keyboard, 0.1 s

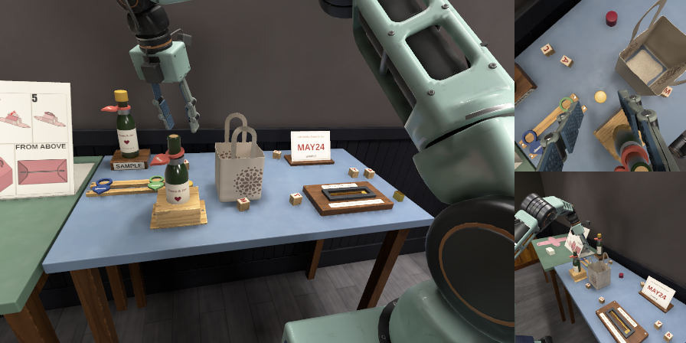R -174 210 638, 13 94 32, 97 -5 -24, 56. Camera 424, 4 46 89, 100 -8 0

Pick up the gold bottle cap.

> d1 f19 w7 k2 q4 j1
